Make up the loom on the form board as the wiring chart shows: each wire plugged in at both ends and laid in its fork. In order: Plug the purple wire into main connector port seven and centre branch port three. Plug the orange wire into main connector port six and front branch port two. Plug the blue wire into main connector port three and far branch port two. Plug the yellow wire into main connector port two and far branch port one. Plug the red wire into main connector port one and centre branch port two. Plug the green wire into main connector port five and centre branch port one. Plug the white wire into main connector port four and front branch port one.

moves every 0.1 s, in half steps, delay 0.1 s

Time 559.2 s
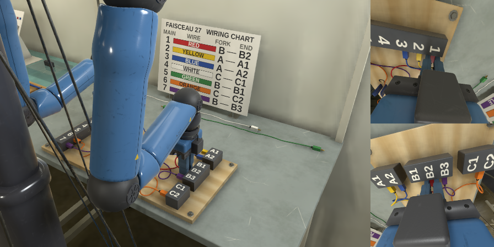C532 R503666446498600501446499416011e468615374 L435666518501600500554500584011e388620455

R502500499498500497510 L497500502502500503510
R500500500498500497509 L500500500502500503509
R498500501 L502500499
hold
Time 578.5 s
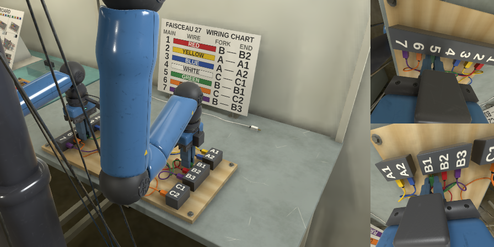C532 R505666454499600501446500416011e473617381 L418666491501600499554500584011e367611430

hold
hold
R502500499496500498500
R499502503
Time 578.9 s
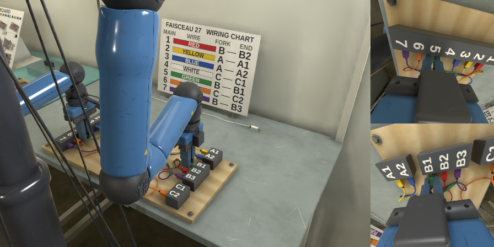C532 R505666454500600500445500416011e473617381 L418666491502600499554500584011e367611430

hold
R500500500
hold
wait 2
R500500496
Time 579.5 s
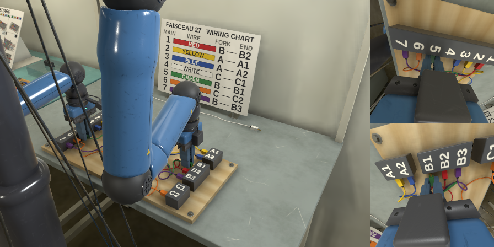C532 R504666454501600499446499416011e474617382 L418666491502600499554500584011e367611430

R500500493501498502500
R505498492
R507498493
R512500492
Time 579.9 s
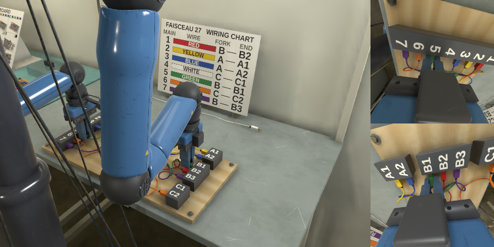C532 R504666453499600500446499416011e473617381 L418666491502600499554500584011e367611430

R515500490
R519500488
R522500486
R505500497500500500500 L505498497
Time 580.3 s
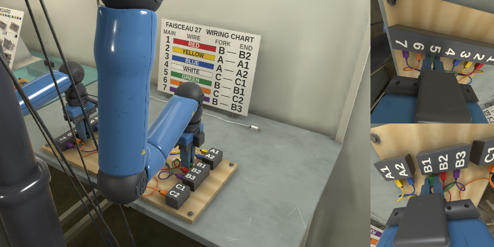C532 R504666453497600501447499415011e472617381 L418666491503600498554500584011e367611430

hold
L505498497500500500500
hold
hold
